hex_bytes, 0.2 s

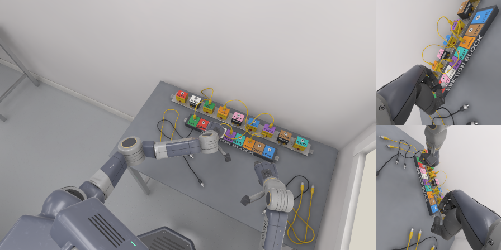R 265 1009 322, 23 96 14, -23 -9 97, 11, tips 17 29 106, 18 65 108, 6 43 74, -10 40 66, -21 39 59. L 78 1091 543, -28 93 24, -66 0 -76, 2, tips 19 -34 106, 19 -57 107, 6 -45 62, -10 -43 56, -22 -42 51. Base. Camera 1236, -3 87 49, 100 3 0

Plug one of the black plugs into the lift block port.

800800800800800800E4F80080080080080080080080080080080080080080080073D6E881D8906A4926FFF8007F37F2800800800800800800800800800800800800800800800
